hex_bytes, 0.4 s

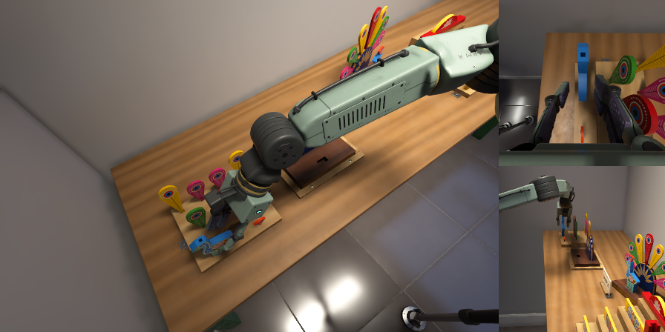R -100 497 168, -47 83 -30, -54 0 84, 43. Base. Camera 602, -8 83 56, 100 9 0

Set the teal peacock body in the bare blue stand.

7E18199F38027E1803B31800800800
